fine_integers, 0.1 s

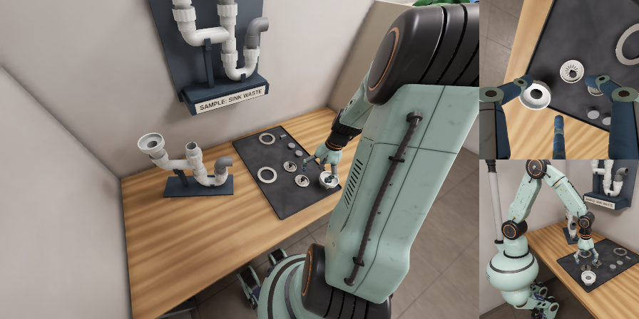R 254 -316 124, 0 2 -100, 100 -7 -1, 92, tips 0 -54 146, 46 28 147, -47 27 147. Base. Camera 42 175 708, 56 -30 -78, -47 -88 0
25402,-31628,12417,-22833,-21358,-115,9223,0,-5395,14624,4647,2750,14651,-4720,2702,14669,0,0,0

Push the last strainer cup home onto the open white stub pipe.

23293,-36067,10617,-22725,-21633,-28,9275,0,-5396,14619,4667,2750,14590,-4694,2677,14669,13,2,-1
